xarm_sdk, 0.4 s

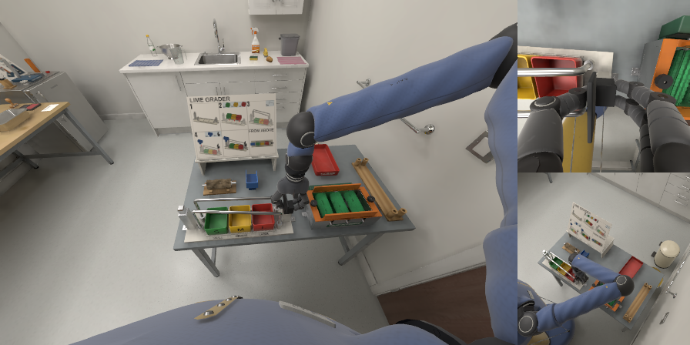R 523 -78 131, 2 -1 -100, 18 -98 1, 32, tips 0 -27 176, 15 27 177, -15 27 178. Base. Head 6 48. Camera 135 3 744, 67 7 -74, 10 -99 0
arm.set_servo_cartesian([522.9, -78.5, 131.2, 179.2, -0.9, 10.6])
arm.set_gripper_position(179)
arm.move_thumb(0.0, -27.5, 175.7)
arm.move_index(15.2, 27.2, 177.4)
arm.move_middle(-15.2, 27.1, 177.6)
base.move(0.0, 0.0, 0.0)
head.move(5.7, 47.5)

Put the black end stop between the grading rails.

arm.set_servo_cartesian([523.2, -78.0, 133.4, 179.2, -0.9, 10.6])
arm.set_gripper_position(270)
arm.move_thumb(0.0, -38.2, 176.0)
arm.move_index(15.2, 36.9, 177.6)
arm.move_middle(-15.2, 37.9, 177.9)
head.move(5.6, 47.5)
